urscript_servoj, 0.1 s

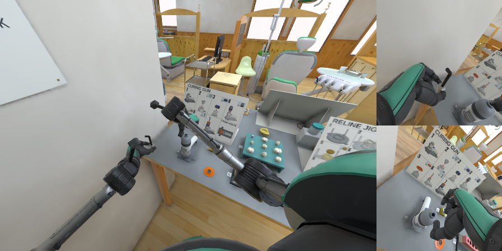R joints 33 15 -32 103 -9 -114 71, 503 -171 195, 1 0 -100, 65 -76 1, 27, tips 17 17 106, 16 76 108, 6 43 74, -9 40 66, -22 39 59. L joints 22 34 -54 118 -11 -58 122, 479 1 179, 44 -70 -57, -85 -53 -1, 9, tips 15 -31 124, 15 -65 125, 7 -45 65, -10 -42 58, -22 -41 53. Torso joints 394. Base. Head -20 40. Camera 86 -29 611, 71 -26 -65, -34 -94 0
servoj([0.5807, 0.2618, -0.5637, 1.8033, -0.1507, -1.9907, 1.2314]) # right
rq_move(182) # right
set_thumb([0.017, 0.017, 0.106]) # right
set_index([0.016, 0.076, 0.108]) # right
set_middle([0.006, 0.043, 0.074]) # right
set_ring([-0.009, 0.040, 0.066]) # right
set_little([-0.022, 0.039, 0.059]) # right
servoj([0.3847, 0.5861, -0.9352, 2.0656, -0.1902, -1.0072, 2.1337]) # left
rq_move(231) # left
set_thumb([0.015, -0.031, 0.124]) # left
set_index([0.015, -0.065, 0.125]) # left
set_middle([0.007, -0.045, 0.065]) # left
set_ring([-0.010, -0.042, 0.058]) # left
set_little([-0.022, -0.041, 0.053]) # left
set_torso([0.394])
set_base([0.000, 0.000, 0.0000])
set_head([-0.3488, 0.6986])

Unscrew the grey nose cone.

servoj([0.5797, 0.2624, -0.5616, 1.8048, -0.1488, -1.9923, 1.2306]) # right
rq_move(183) # right
set_thumb([0.017, 0.016, 0.108]) # right
set_index([0.016, 0.078, 0.110]) # right
set_middle([0.006, 0.043, 0.076]) # right
set_little([-0.021, 0.039, 0.059]) # right
rq_move(255) # left
set_thumb([0.015, -0.037, 0.123]) # left
set_index([0.016, -0.059, 0.124]) # left
set_middle([0.007, -0.045, 0.064]) # left
set_little([-0.021, -0.041, 0.053]) # left
set_base([0.000, 0.000, 0.0001])
